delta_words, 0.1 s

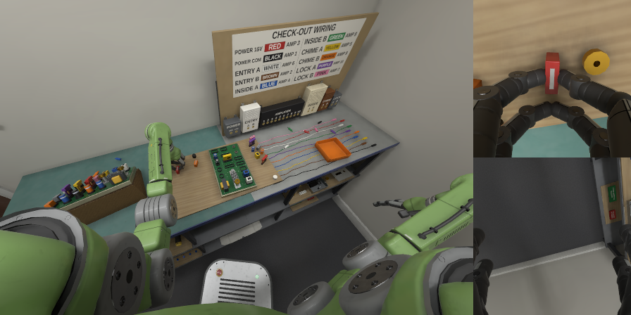R 565 587 162, 0 100 0, -12 0 99, 126, tips 18 -74 147, 18 74 147, -18 74 147, -18 -74 147. L -310 676 476, -1 100 8, -99 0 -12, 7, tips 18 11 145, 18 -12 145, -18 -5 143, -18 5 143. Base. Camera 714, 0 79 62, 100 0 0

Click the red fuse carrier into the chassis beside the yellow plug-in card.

R right 0m500500500 L right 0 close 7t500479488i500532481m500524486r500476486 B500500500
